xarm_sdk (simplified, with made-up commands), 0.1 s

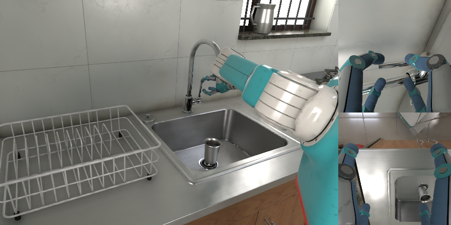R 417 41 417, 0 0 -100, 0 100 0, 126, tips 0 -73 123, 72 0 123, 0 72 123, -72 0 123. L 679 523 308, 44 84 -32, 52 -53 -67, 46, tips 0 30 123, 29 0 123, 0 -30 123, -30 0 123. Camera -468 367 686, 87 25 -42, 30 -95 4
right.set_servo_cartesian([417.3, 40.9, 417.5, 180.0, -0.1, -180.0])
right.set_gripper_position(850)
right.move_thumb(0.0, -72.5, 123.2)
right.move_index(72.4, 0.0, 123.3)
right.move_middle(0.0, 72.4, 123.3)
right.move_ring(-72.4, 0.0, 123.3)
left.set_servo_cartesian([679.5, 522.7, 307.9, -115.2, -42.2, -10.1])
left.set_gripper_position(308)
left.move_thumb(0.0, 29.6, 122.6)
left.move_index(29.2, 0.0, 123.3)
left.move_middle(0.0, -29.5, 123.0)
left.move_ring(-29.9, 0.0, 123.1)

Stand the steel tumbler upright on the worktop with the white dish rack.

left.set_servo_cartesian([677.4, 517.8, 310.4, -115.3, -42.2, -10.0])
left.set_gripper_position(298)
left.move_thumb(0.0, 28.6, 123.6)
left.move_index(28.8, 0.0, 123.3)
left.move_middle(0.0, -29.3, 122.9)
left.move_ring(-29.6, 0.0, 123.1)
